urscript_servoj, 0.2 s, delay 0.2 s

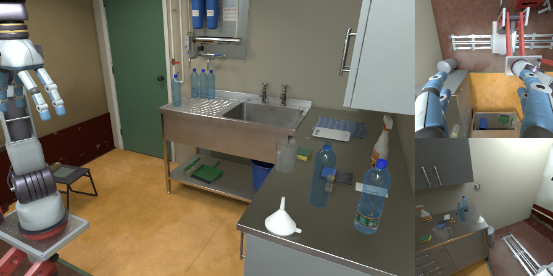R joints 112 1 63 0 115 158, 143 -346 1451, 0 -1 -100, 0 100 -1, 126, tips 18 -74 147, 18 74 147, -18 74 147, -18 -74 147. Torso joints 402. Base. Camera -229 -984 1638, 82 42 -39, 46 -89 -1
servoj([1.9607, 0.0243, 1.1017, 0.0001, 2.0097, 2.7513])
rq_move(0)
set_thumb([0.018, -0.074, 0.147])
set_index([0.018, 0.074, 0.147])
set_middle([-0.018, 0.074, 0.147])
set_ring([-0.018, -0.074, 0.147])
set_torso([0.402])
set_base([0.000, 0.000, 0.0000])

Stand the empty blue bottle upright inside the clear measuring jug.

servoj([1.9603, 0.0252, 1.1012, 0.0004, 2.0101, 2.7520])
set_base([0.000, -0.008, 0.0001])
